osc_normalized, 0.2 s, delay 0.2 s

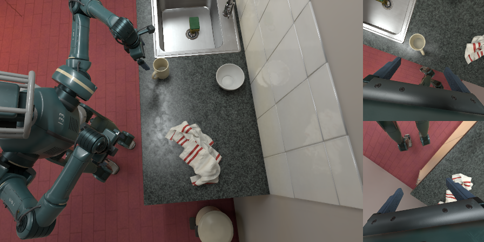R 346 66 286, 0 0 -100, 0 100 0, 110. L 222 474 280, 12 17 -98, 69 -72 -4, 110. Camera 641 109 1153, -14 22 -97, 86 52 -1

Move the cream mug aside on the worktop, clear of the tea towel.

[0.000, 0.000, 0.000, 0.000, 0.000, 0.000, -1.00, -0.022, 0.083, -0.087, 0.015, -0.034, 0.146, -1.00]
